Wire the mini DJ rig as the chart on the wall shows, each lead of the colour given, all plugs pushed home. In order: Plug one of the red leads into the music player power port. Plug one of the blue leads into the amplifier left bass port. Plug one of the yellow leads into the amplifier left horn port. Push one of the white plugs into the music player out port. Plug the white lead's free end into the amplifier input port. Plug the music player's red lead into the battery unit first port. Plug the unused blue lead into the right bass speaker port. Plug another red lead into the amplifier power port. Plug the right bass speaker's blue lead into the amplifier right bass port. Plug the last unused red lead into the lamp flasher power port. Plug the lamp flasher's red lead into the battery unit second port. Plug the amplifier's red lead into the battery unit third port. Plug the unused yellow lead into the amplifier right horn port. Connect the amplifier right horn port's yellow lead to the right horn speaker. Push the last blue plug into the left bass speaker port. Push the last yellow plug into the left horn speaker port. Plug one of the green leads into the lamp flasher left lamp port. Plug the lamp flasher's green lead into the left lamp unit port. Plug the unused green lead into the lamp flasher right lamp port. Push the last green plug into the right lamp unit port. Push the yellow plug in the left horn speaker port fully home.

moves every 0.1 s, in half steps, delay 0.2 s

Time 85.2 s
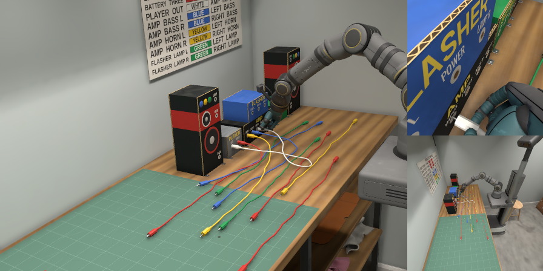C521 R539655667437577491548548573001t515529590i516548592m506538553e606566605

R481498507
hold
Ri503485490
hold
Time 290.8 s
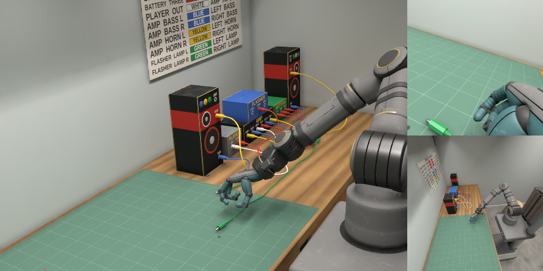C521 R504653527468585457417497555010t514523590i514556592m506536562e601567515

hold
R491506493500502500500
R484516484500506500500
R476528474500510500500
R472536469500512500500
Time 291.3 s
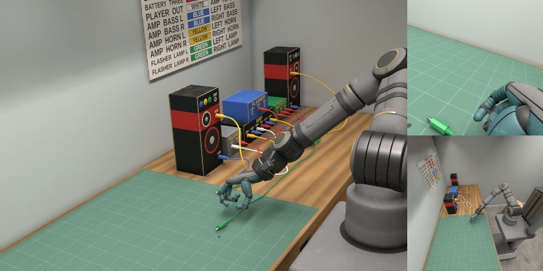C521 R504653527469585457416497555010t514523590i514556592m506536562e600568516

R472538468500512500500
R475538473500510500500
R482532479
R487524488
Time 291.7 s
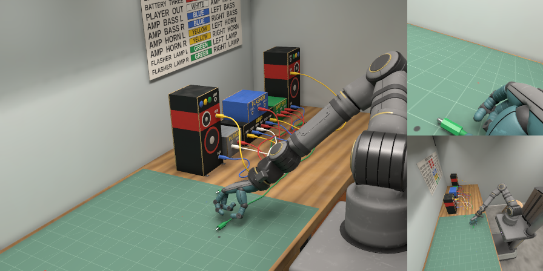C521 R501657523467585459419497559010t514523590i514556592m506536562e597570518

R493514492
hold
hold
hold
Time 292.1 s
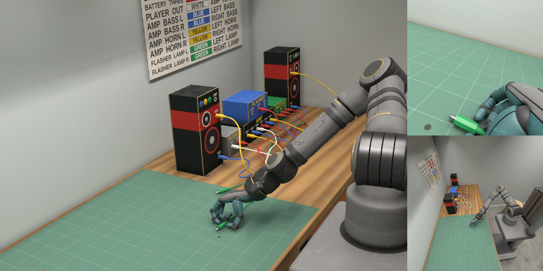C521 R498662520465585460421497561010t515523590i514556592m506536562e595574521

Rt500504501i501495500
hold
Ri501495500
R498504501i500495500
